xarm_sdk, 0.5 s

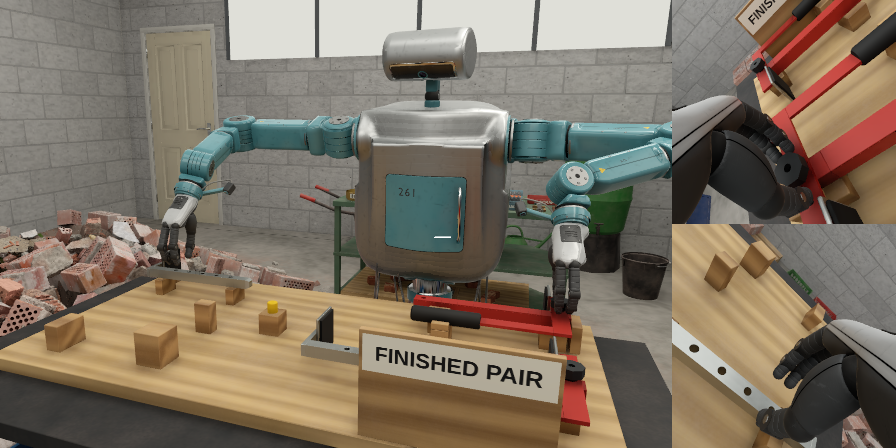R 460 -493 895, 0 0 -100, 100 0 0, 36, tips 15 22 124, 21 72 125, 4 73 125. L 449 304 889, -1 0 -100, -99 -10 1, 40, tips 15 -19 124, 22 -74 126, 4 -74 125. Base. Camera 1411 221 1222, -92 -33 -22, -34 94 0
right.set_servo_cartesian([459.7, -492.9, 895.3, -179.9, 0.1, 89.9])
right.set_gripper_position(316)
right.move_thumb(15.2, 21.6, 124.1)
right.move_index(21.5, 72.0, 125.5)
right.move_middle(3.9, 72.6, 125.5)
left.set_servo_cartesian([448.6, 303.5, 889.1, 179.3, 0.1, -84.2])
left.set_gripper_position(354)
left.move_thumb(15.3, -19.2, 124.3)
left.move_index(21.6, -74.1, 125.7)
left.move_middle(3.7, -74.1, 125.2)
base.move(0.0, 0.0, 0.0)

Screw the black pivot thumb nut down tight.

right.set_servo_cartesian([459.8, -492.8, 895.3, -180.0, 0.0, 89.9])
right.set_gripper_position(318)
right.move_thumb(15.1, 22.0, 124.1)
right.move_index(21.5, 72.2, 125.5)
right.move_middle(3.9, 72.8, 125.6)
left.set_servo_cartesian([449.8, 304.5, 889.4, 179.9, 0.3, -21.3])
left.set_gripper_position(342)
left.move_thumb(15.2, -21.3, 124.3)
left.move_index(21.1, -71.6, 125.7)
left.move_middle(3.7, -72.2, 125.1)
base.move(0.0, 0.1, 0.0)
